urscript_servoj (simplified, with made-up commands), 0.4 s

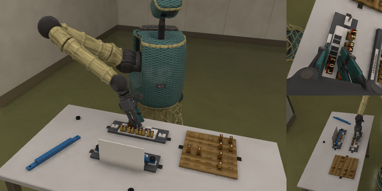R joints 147 51 31 137 113 37 -13, 536 -154 938, 14 41 -90, 95 -31 1, 31. Torso joints 543. Base. Camera 1622 -180 1703, -87 4 -49, 3 100 2
servoj([2.5712, 0.8979, 0.5455, 2.3869, 1.9802, 0.6460, -0.2227])
rq_move(185)
set_torso([0.543])
set_base([0.000, 0.000, 0.0000])

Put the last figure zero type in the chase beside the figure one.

servoj([2.5951, 0.9096, 0.5706, 2.3810, 2.0228, 0.6843, -0.2379])
set_base([0.000, 0.000, -0.0001])
